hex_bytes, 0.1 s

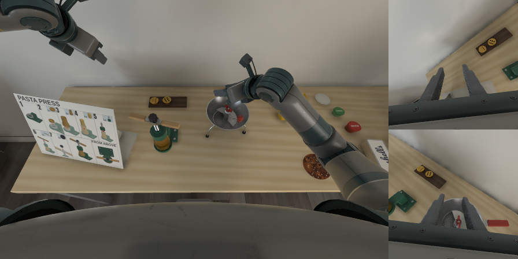R 114 491 464, -35 71 61, 87 0 50, 46. L -323 337 472, -17 80 57, 85 42 -33, 48. Base. Head 0 60. Camera 750, 0 87 50, 100 0 0

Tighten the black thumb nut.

8027FC800800800800A387977BB8D281B859614A01800800800800800
